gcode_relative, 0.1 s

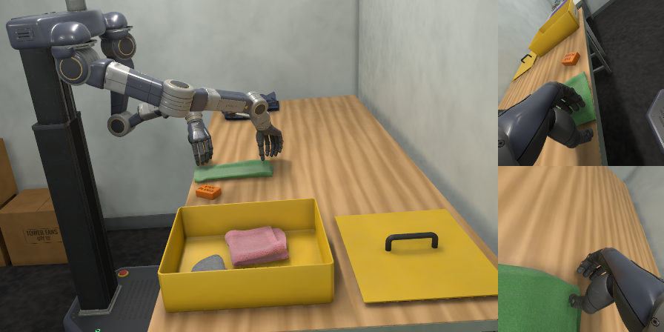R 606 24 38, -4 -9 -100, 39 91 -10, 42, tips 15 18 124, 21 75 125, 4 75 125, -13 75 122, -28 77 110. L 353 37 34, 1 -6 -100, -29 96 -6, 42, tips 15 -18 124, 21 -75 126, 4 -75 125, -13 -75 122, -27 -78 109. Base. Camera 609 -1552 639, -4 93 -38, 100 1 -8

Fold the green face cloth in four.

T1 G91 G1 X-0.2 Y-0.3 Z-5.2 A0.0 B0.0 C0.0 S41.7
T2 G91 G1 X0.1 Y-0.1 Z-4.6 A0.0 B0.0 C-0.5 S42.3
